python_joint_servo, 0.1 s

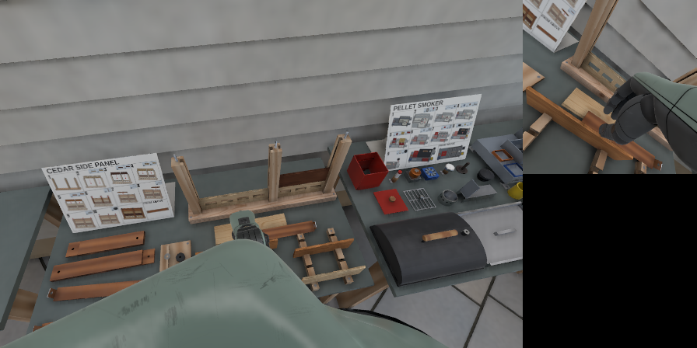R joints -77 -12 115 -1 -67 1, 158 410 846, 0 0 -100, 25 97 0, 22, tips 20 36 149, 27 77 150, 5 76 150, -16 77 145. Torso joints 725. Base. Head 63 54. Camera 63 65 1696, 27 53 -81, 89 -45 0
arm.servo_j([-1.344, -0.204, 2.010, -0.019, -1.163, 0.025])
arm.gripper.move(0.022)
arm.move_thumb(0.020, 0.036, 0.149)
arm.move_index(0.027, 0.077, 0.150)
arm.move_middle(0.005, 0.076, 0.150)
arm.move_ring(-0.016, 0.077, 0.145)
torso.move(0.725)
base.move(0.000, 0.000, 0.000)
head.move(1.099, 0.938)

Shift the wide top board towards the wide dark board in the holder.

arm.servo_j([-1.410, -0.228, 1.951, -0.061, -1.083, 0.099])
arm.move_index(0.027, 0.078, 0.150)
arm.move_middle(0.005, 0.077, 0.150)
head.move(1.098, 0.938)
